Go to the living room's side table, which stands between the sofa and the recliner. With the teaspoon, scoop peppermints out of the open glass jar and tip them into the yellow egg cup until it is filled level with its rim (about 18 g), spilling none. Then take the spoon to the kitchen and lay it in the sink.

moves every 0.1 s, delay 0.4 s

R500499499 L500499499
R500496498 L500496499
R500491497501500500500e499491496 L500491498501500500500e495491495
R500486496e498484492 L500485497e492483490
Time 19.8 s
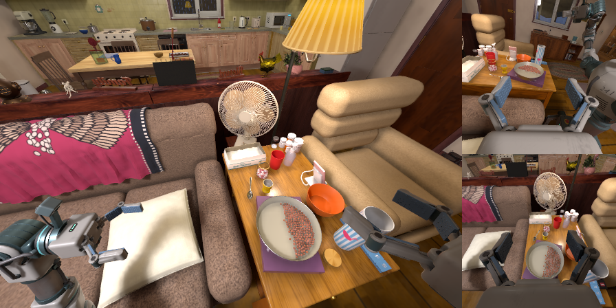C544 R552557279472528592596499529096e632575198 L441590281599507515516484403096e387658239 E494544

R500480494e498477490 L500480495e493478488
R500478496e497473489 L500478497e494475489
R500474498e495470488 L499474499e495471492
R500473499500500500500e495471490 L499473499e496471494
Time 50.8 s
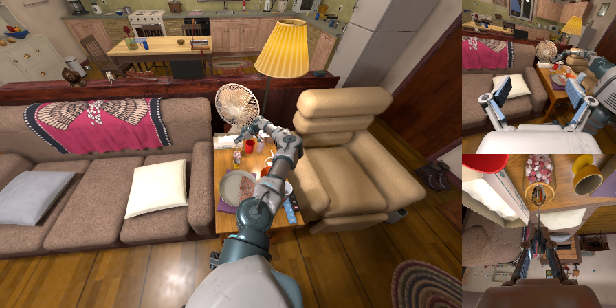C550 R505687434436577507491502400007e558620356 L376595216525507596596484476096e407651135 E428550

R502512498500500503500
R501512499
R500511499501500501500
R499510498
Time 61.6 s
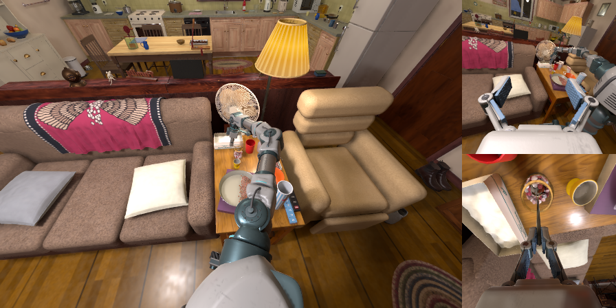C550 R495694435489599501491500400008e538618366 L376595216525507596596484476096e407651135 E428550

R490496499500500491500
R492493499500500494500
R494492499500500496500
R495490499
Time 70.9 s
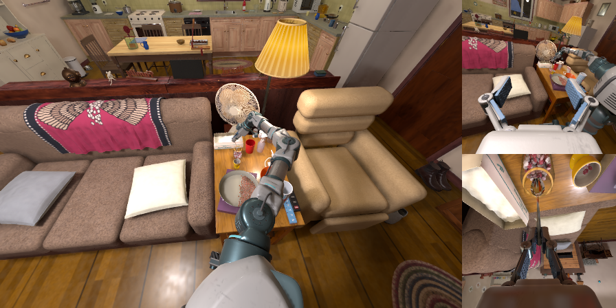C550 R500683435445584505491500400008e556623357 L376595216525507596596484476096e407651135 E428550

R508514498501500514500e503521495
R505515498501500512500
R501514498501500507500
R499512499500500499500
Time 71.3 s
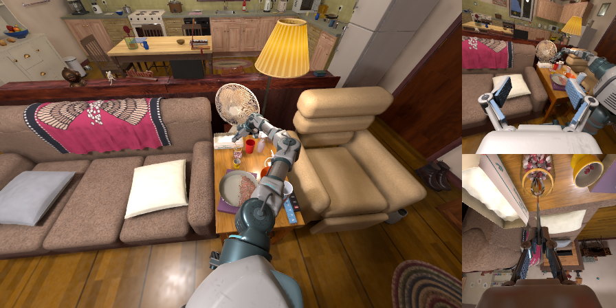C550 R501685435441581505491500400008e557624357 L376595216525507596596484476096e407651135 E428550

R497509499500500493500
R496506498499500487500
R497504498499500483500
R498503499499500481500
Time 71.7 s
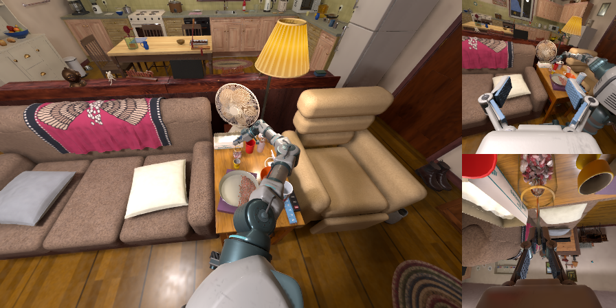C550 R503692434429570506491500400008e558632355 L376595216525507596596484476096e407651135 E428550

R498503499498500481500
R499502499498500482500
R499500499499500484500
R497496499499500486500
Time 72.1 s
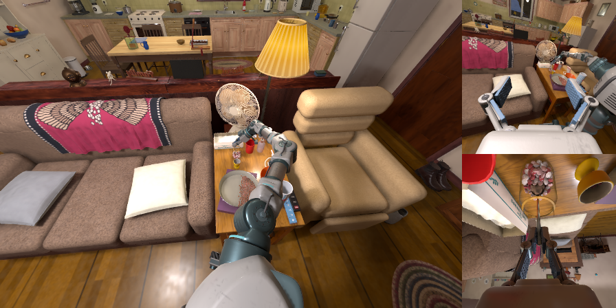C550 R501696434442581505491500400008e555627358 L376595216525507596596484476096e407651135 E428550

R494491500499500487500
R490489500499500486500
R487491500499500484500
R484494500499500482500
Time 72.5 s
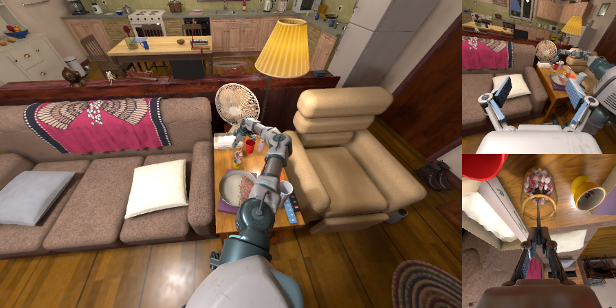C550 R500697435465593503491500400008e549622362 L376595216525507596596484476096e407651135 E428550

R484496500499500482500
R485498500499500482500
R486499500498500484500e454498507
R487498499499500488500
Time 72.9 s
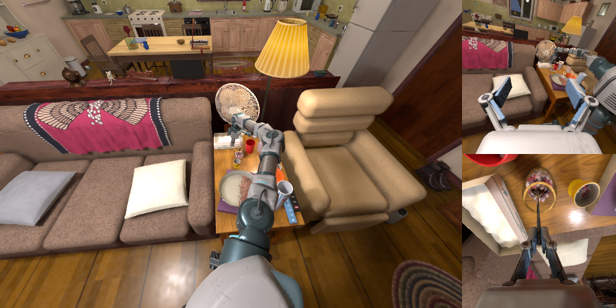C550 R496694435486599501491500400008e540620365 L376595216525507596596484476096e407651135 E428550

R489494500500500491500
R493493499500500494500
R494490499500500497500
R495489499
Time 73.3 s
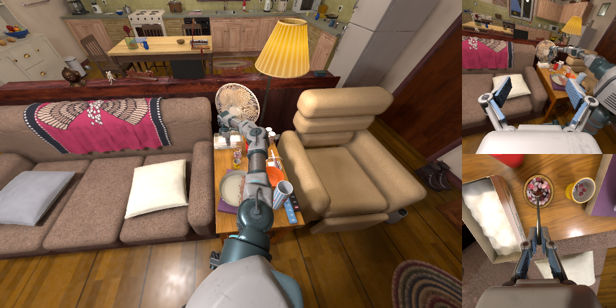C550 R490694435512599499491500400008e523620369 L377595216525507596596484476096e407651135 E428550

R495489498500499499500
R494491498500499497500
R494494497500498495500
R494499494500495491500
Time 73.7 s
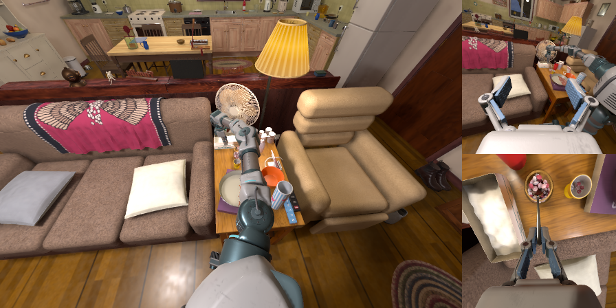C550 R486692436522598498491500400008e514619370 L377595216525507596596484476096e408651135 E428550

R494503492500493487500
R495507490500492485500
R496508490500491484500
R498510489501490483500
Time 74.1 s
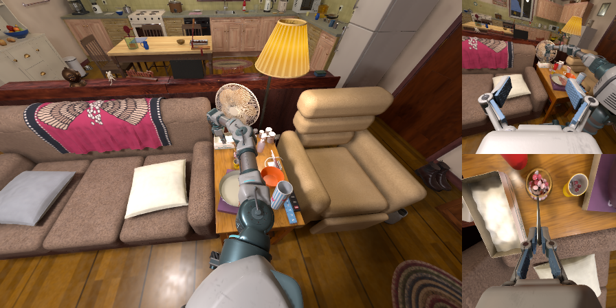C550 R483689436526597499493501400008e510619370 L377595216525507596596484476096e408651135 E428550

R499511489502491483500
R500511489502491483500
R501512489502491483500
R503512489503491484500
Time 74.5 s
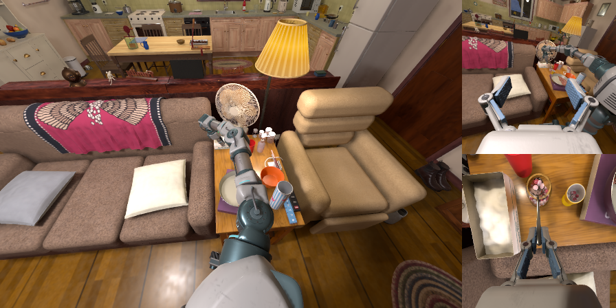C550 R481693433546589503505501400008e501621369 L377595216525507596596484476096e408651135 E428550

R504513490504491485500e488515495
R504509492503493488500
R504506494502495492500
hold
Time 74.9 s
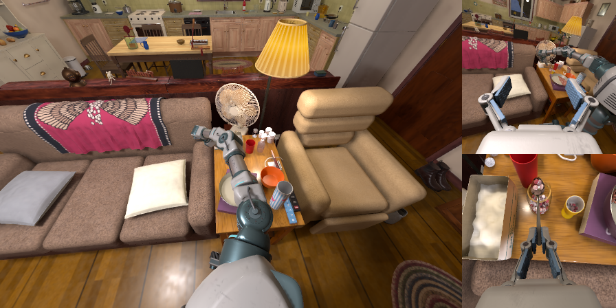C550 R480699429566574513519500402008e493625367 L377595216525507596596484476096e408651135 E428550

hold
hold
hold
hold
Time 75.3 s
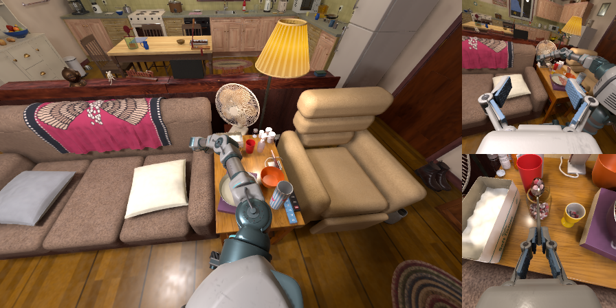C550 R481704426576560524530500405008e490629366 L377595216525507596596484476096e408651135 E428550

R500498494
R500497488
R499496480500500502500
R499495473499500503500
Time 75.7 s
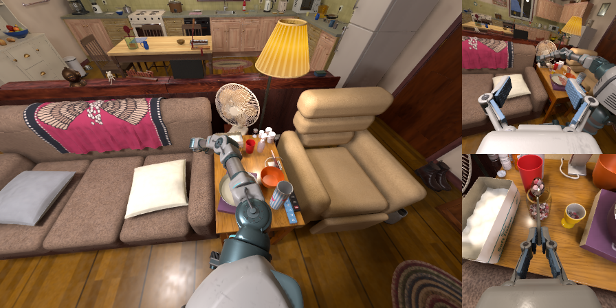C550 R482704426576560524530500405008e490629366 L377595216525507596596484476096e408651135 E428550

R499495470499500503500
R498496468499501502500
R497496468498501503500
R498497471498501505500
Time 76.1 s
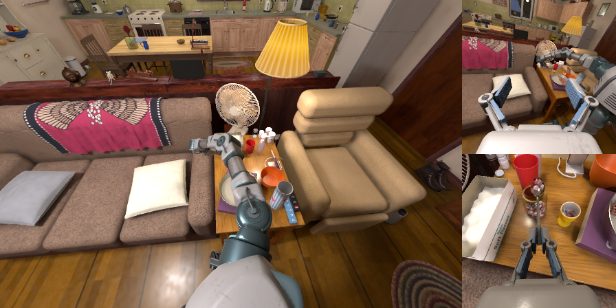C550 R481704421576561525531501405008e494627367 L377595216525507596596484476096e408651135 E428550

R498497478497502508500
R498498486496502511500
R498499494495502514500
R499498499495503516500
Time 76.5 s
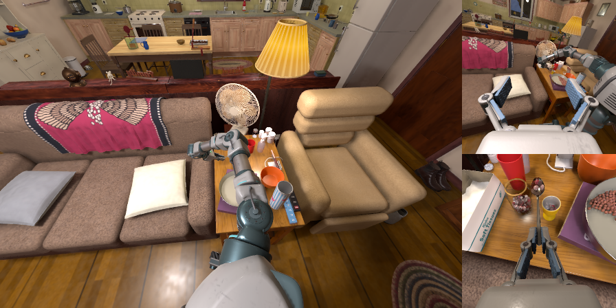C550 R480703408573564524531500405008e502623369 L377595216525507596596484476096e408651135 E428550

R501495501495503517500
R502492502496503518500
R503490502496503518500
R504488503496503517500
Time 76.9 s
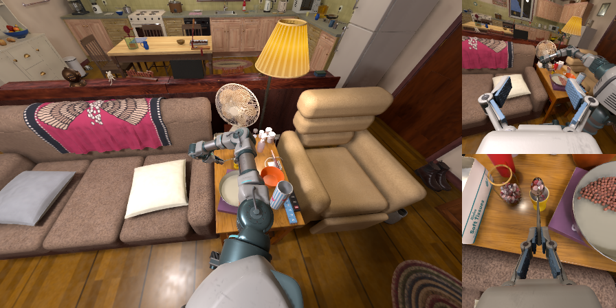C550 R479703402562576519529500404008e511621370 L377595216525507596596484476096e408651135 E428550

R506487503496503517500
R507486503496503517500
R509486503496503518500
R510486503496503518500
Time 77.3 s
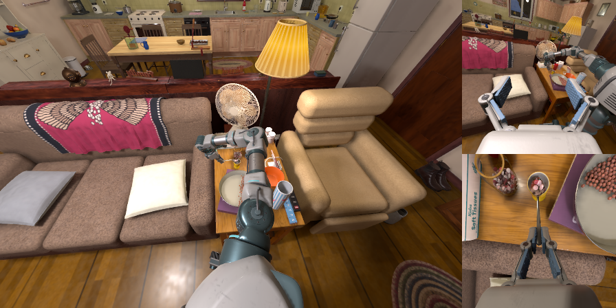C550 R479701403540591511524501403008e526620369 L377595216525507596596484476096e408651135 E428550

R511486503497503518500
R511486503497503517500e530508485
R512486503497503517500e529511484
R513487503497503518500
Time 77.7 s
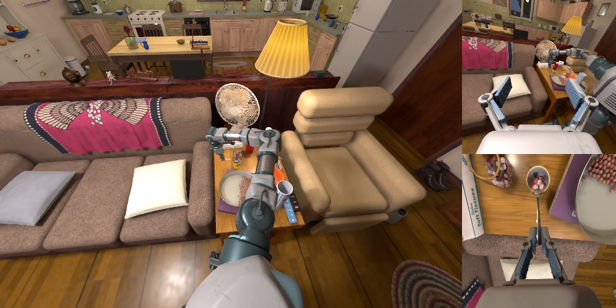C550 R482696405515599504520500402008e541621365 L377595216525507596596484476096e407651135 E428550

R514488503497502518500
R514488502498502518500
R515489502498503518500
R516490502498502518500e518518482
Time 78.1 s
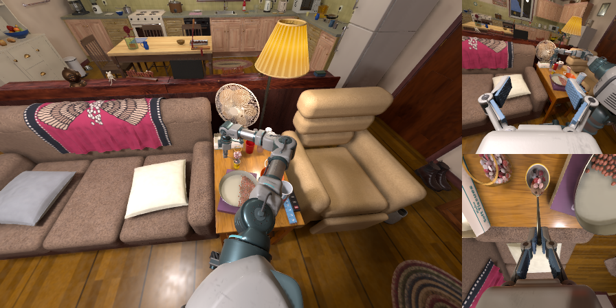C550 R486690407489599499515500401008e555624358 L376595216525507596596484476096e407651135 E428550

R516490501498502516500e514519484
R514490500498501513500
R510489500499501510500
R507489500500501507500
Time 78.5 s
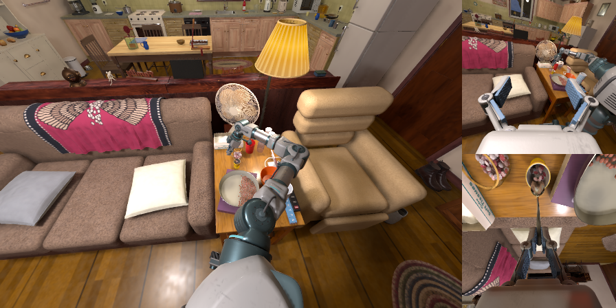C550 R492686408462593496511500401008e566629350 L376595216525507596596484476096e407651135 E428550

R505492499500500503500
R502493499
hold
R500498499500500501500
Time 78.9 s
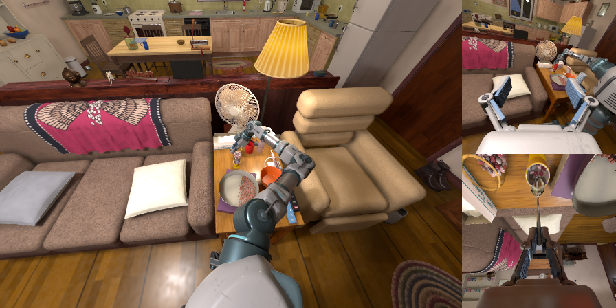C550 R497682409444583495509500400008e571636344 L376595216525507596596484476096e407651135 E428550

hold
R501498499
R501497499500500499500
R498492499500500498500
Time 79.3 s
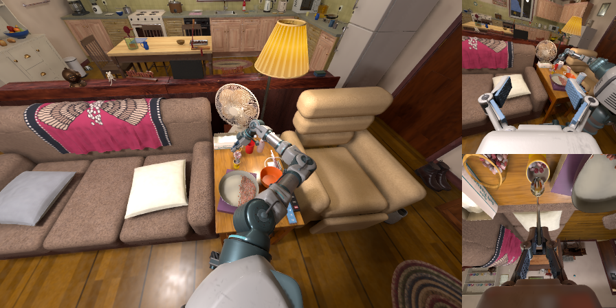C550 R499680409442581495509500400008e571636343 L376595216525507596596484476096e407651135 E428550

R495486499500500496500
R492479501501501493500
R492474506501502491500e488485515
R495478519501504492500e482489518
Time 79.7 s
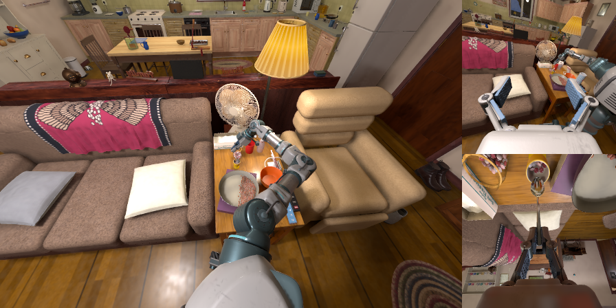C550 R499680409441581495509500400008e571636343 L376595216525507596596484476096e407651135 E428550

R500487531500506495500
R504494540500508498500
R507501543501509499500
R508508537501508500500
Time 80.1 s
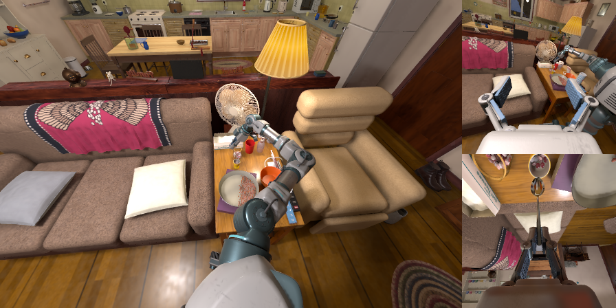C550 R496672411449586496508500400008e569631347 L376595216525507597596484476096e407651135 E428550

R507514526501506501500
R507521513502504504500e494507504
R507524503502502505500e503512496
R506521499501501506500
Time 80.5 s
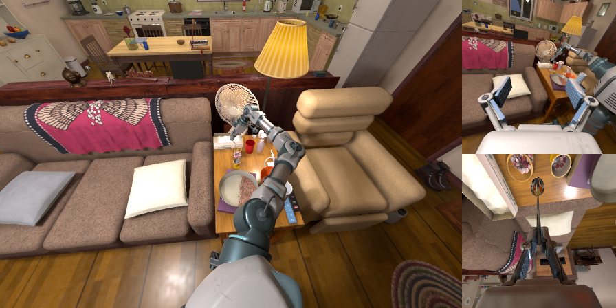C550 R497670427453588500497499400008e559626356 L376595216525507597596484476096e407651135 E428550

R505515498501500505500
R503507498
R501502498500500501500
hold
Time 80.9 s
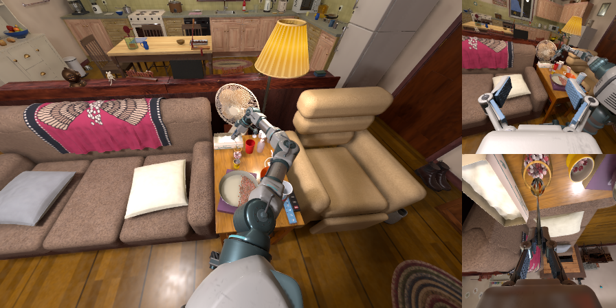C550 R499679434449586504491500400008e556628357 L376595216525507596596484476096e407651135 E428550

hold
R501498499
hold
hold
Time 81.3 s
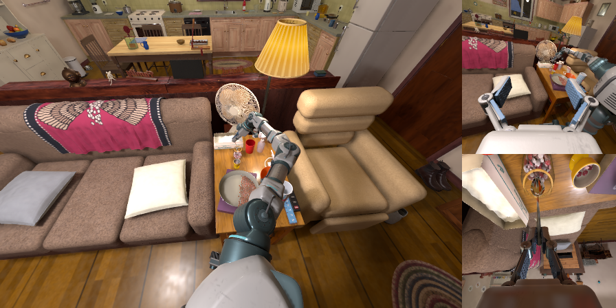C550 R500684434445584505491500400008e557630356 L376595216525507596596484476096e407651135 E428550

R502501498501500503500
R504505498501500507500
R506509498501500511500
R506512499501500514500
R504514499501500512500
R502515499501500508500
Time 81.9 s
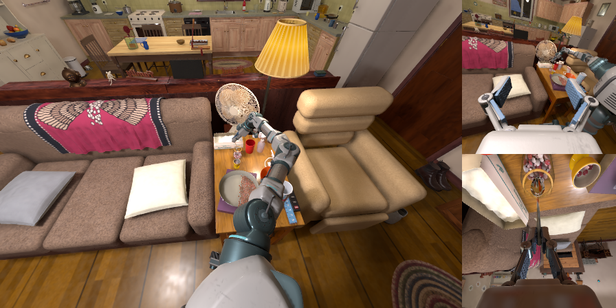C550 R501684434444583505491500400008e557630356 L376595216525507596596484476096e407651135 E428550

R499512498501500502500
R498509498500500496500e495502502
R498506499499500489500e493492506
R497504499499500484500e492485509
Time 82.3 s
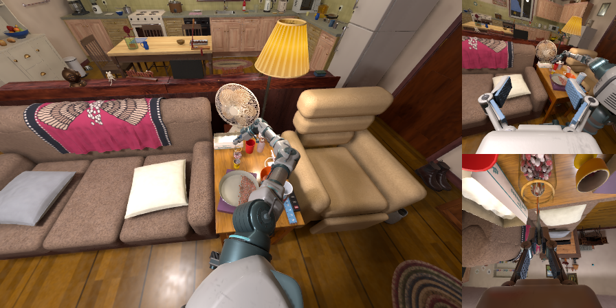C550 R503690434430572506491500400008e558636354 L376595216525507596596484476096e407651135 E428550

R496504499499500482500
R498503499499500482500
R500503499498500483500
R500502499498501484500
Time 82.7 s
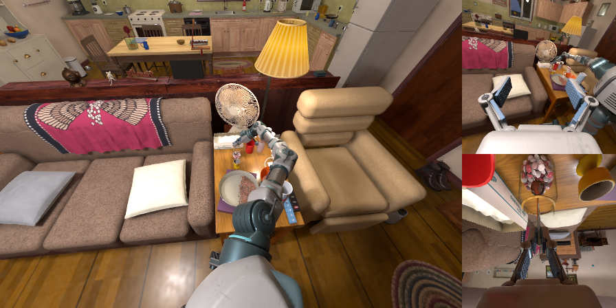C550 R502696434434575506491500400008e556637355 L376595216525507596596484476096e407651135 E428550

R499498499499500486500
R496493499499500487500
R492490499499500487500
R489490499499500486500
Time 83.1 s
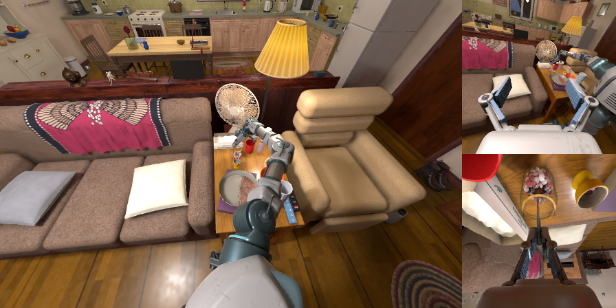C550 R501698435456589504492500400008e552630359 L376595216525507597596484476096e407651135 E428550

R487491500499500485500
R487493501499500483500
R486496500499500482500
R485498500499500483500
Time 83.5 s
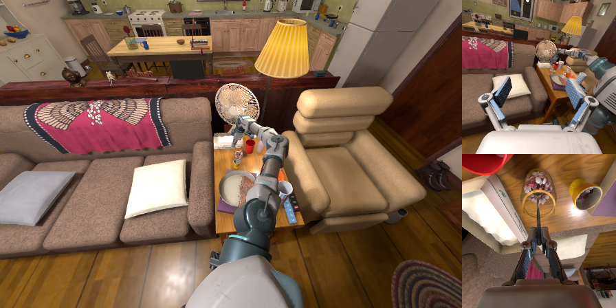C550 R499696435475597502491500400008e546625363 L376595216525507596596484476096e407651135 E428550

R486499500499500485500
R488498499499500487500
R490496499499500491500
R492493499500500495500
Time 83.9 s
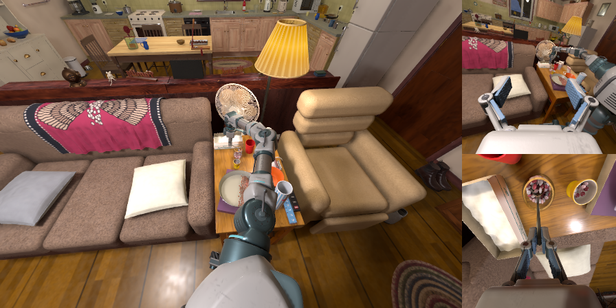C550 R493694435499600500491500400008e532620367 L376595216525507597596484476096e407651135 E428550

R494491499500500497500
R495489499
R496490498500499499500
R496490498500499498500
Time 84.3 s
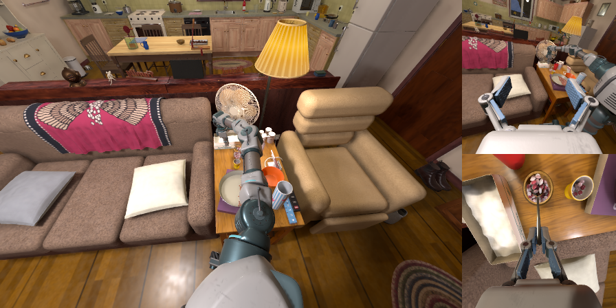C550 R487694436519598498491500400008e516618370 L376595216525507596596484476096e408651135 E428550

R495493497500498496500
R494496495500497494500
R494501493500494490500e481507499
R494505492500492486500e476510497
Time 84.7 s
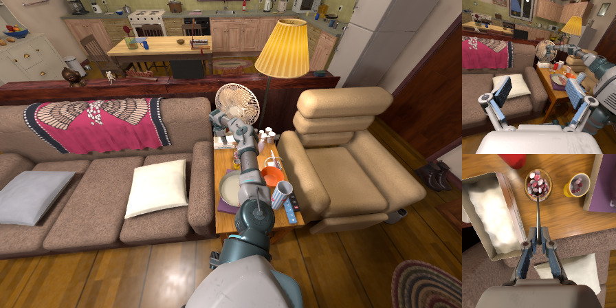C550 R485691436522598498491500400008e512617370 L377595216525507596596484476096e408651135 E428550

R495508490500492484500e474511496
R496508490501491484500
R498509489501491484500
R500510489502491484500
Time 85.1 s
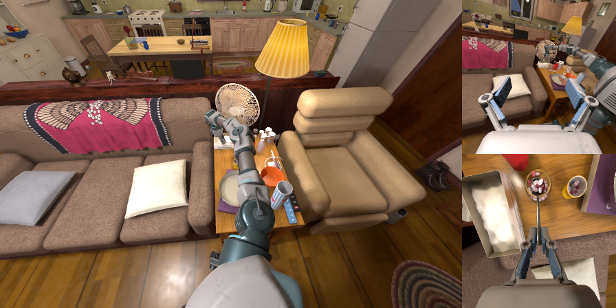C550 R482690435531595499497500400008e507618370 L377595216525507596596484476096e408651135 E428550

R502511490502491484500
R502512490503491484500e484514495
R503512490504492484500e484517495
R504512491504492485500
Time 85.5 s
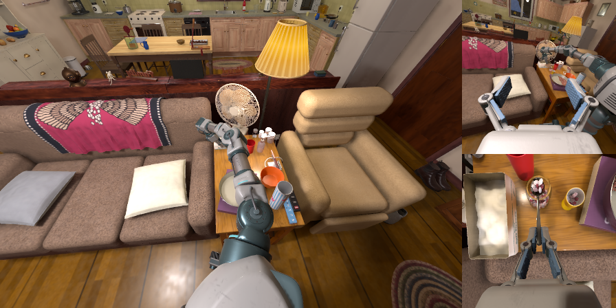C550 R480695431553585506510500401008e498622368 L377595216525507596596484476096e408651135 E428550

R504509492502493489500
R503505495501495493500
R502501497501498497500
R502499498501500499500
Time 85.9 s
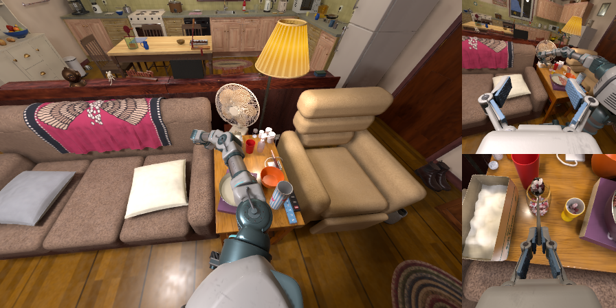C550 R481701427570569517523501403008e493627367 L377595216525507596596484476096e408651135 E428550

hold
hold
R500497499
hold
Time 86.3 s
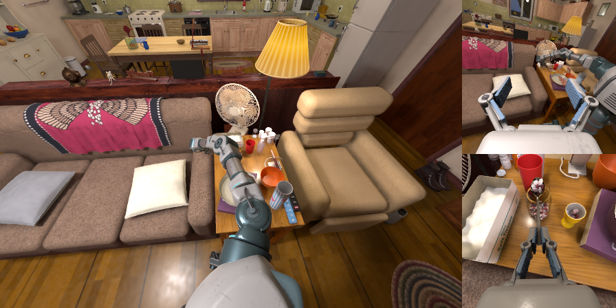C550 R481705426577560524531500405008e490629366 L377595216525507596596484476096e408651135 E428550

R500497497
R501497493
R501497488500500501500
R499496480499500502500
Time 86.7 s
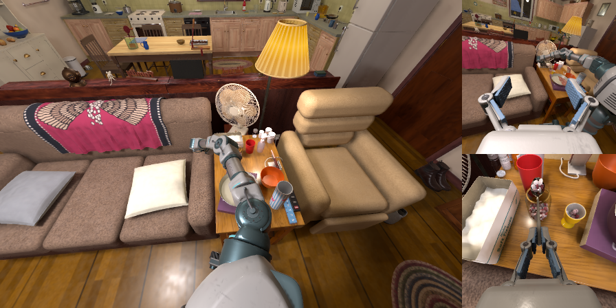C550 R482705426577560524530500405008e490630366 L377595216525507596596484476096e408651135 E428550

R498495473499500502500
R498495469499500503500
R498495468499501503500
R497495468498501504500
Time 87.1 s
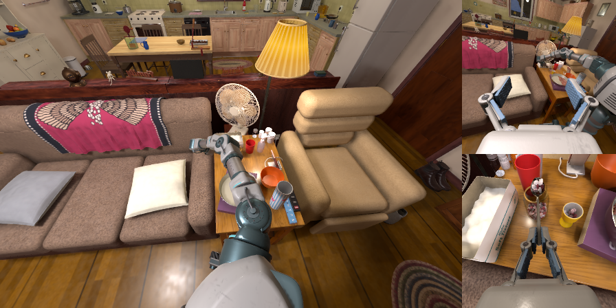C550 R482705423576560524530500405008e492628367 L377595216525507596596484476096e408651135 E428550

R497495471498501505500
R497496479497502508500
R498498487496502511500
R499499494495502514500
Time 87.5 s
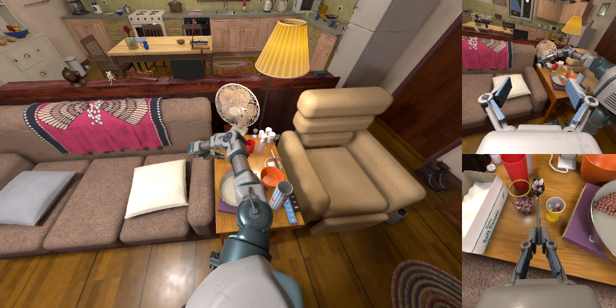C550 R480704411573564524531501405008e500624369 L377595216525507596596484476096e408651135 E428550

R500498499495503516500
R501495502495503518500
R502492502496503518500
R503489502496503517500
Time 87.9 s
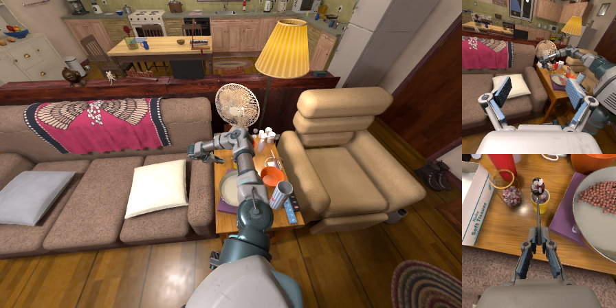C550 R478703402565573520529500404008e508621370 L377595216525507596596484476096e408651135 E428550

R504487503496503517500
R505486503496503518500
R508486503496503518500
R509486503496503517500
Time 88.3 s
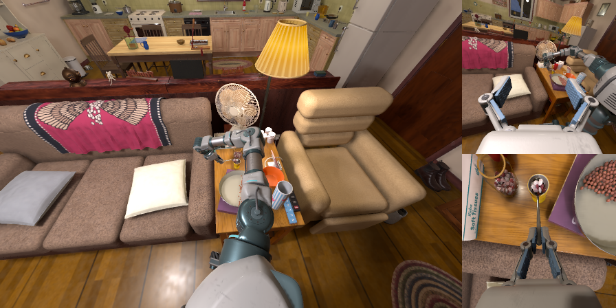C550 R478702403545588512525500403008e522620369 L377595216525507596596484476096e408651135 E428550

R510486503496503517500
R511486503497503518500
R511486503497503518500
R512487503497503518500e527511485
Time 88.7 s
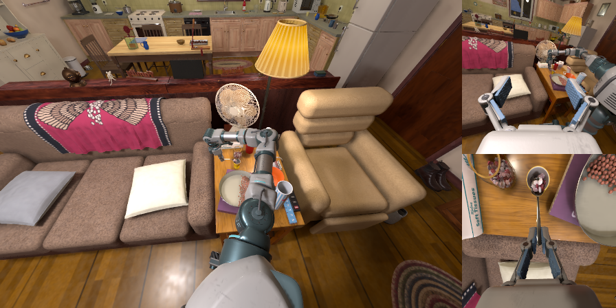C550 R480696404521598505521501402008e538620366 L377595216525507596596484476096e407651135 E428550

R513487503498502518500
R514488503498502518500
R515489502497503517500
R515489502497503518500
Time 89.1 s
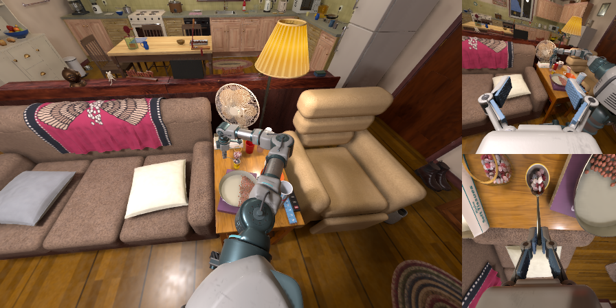C550 R485691406494600499516500401008e552622360 L376595216525507596596484476096e407651135 E428550

R516489502498502518500
R515490501499502516500e514517485
R514490501498501513500e510515487
R510490500499501509500e506509492
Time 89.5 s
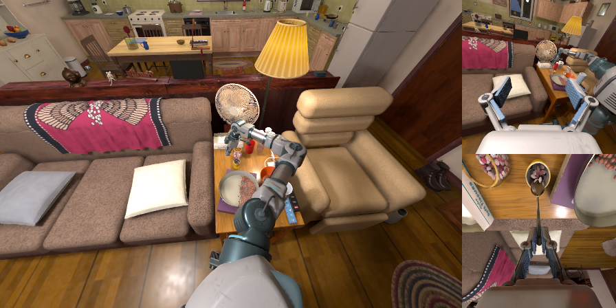C550 R490687408468595496512500401008e563628352 L376595216525507596596484476096e407651135 E428550

R506489500499500506500e503506495
R504491499500500503500
R502494499500500501500
R501496499
